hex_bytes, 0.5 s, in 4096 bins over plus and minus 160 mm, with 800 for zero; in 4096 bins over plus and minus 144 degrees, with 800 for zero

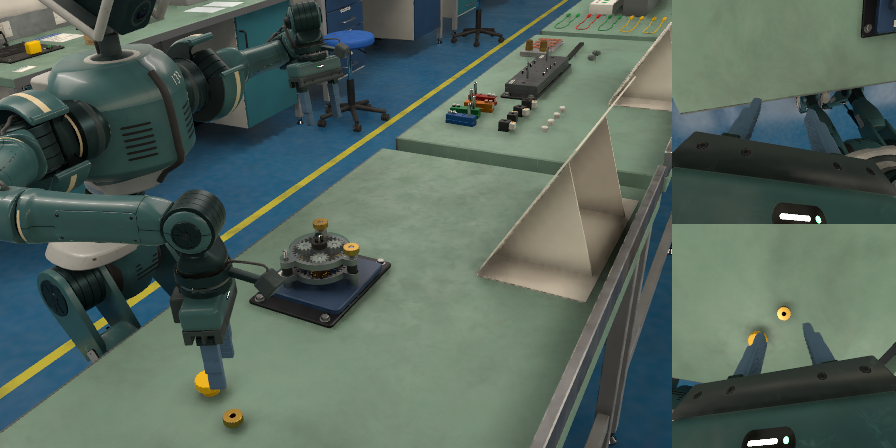R -185 566 706, 1 100 0, -3 0 -100, 51. L -57 483 1426, 12 98 -17, -79 0 -61, 61. Base. Camera 669, -3 46 89, 100 6 0

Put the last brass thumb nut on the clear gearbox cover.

7FC807A83800800800883800800800800800800715800800800
